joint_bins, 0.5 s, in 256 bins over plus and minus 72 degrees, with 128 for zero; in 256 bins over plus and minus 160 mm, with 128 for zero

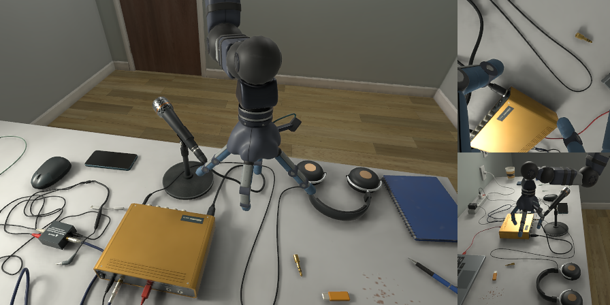R joints 33 16 95 -1 -104 28, 353 -227 156, 10 -7 -99, 50 -86 11, 95, tips 0 -55 147, 114 0 129, 0 55 147, -113 0 131. Torso joints 560. Base. Camera 591 -524 570, -55 53 -65, 69 72 0

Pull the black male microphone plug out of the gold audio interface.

127 131 92 136 162 126 96 128 139 127 127 128 129 128 115 126 130 128 129 128 128 128 128
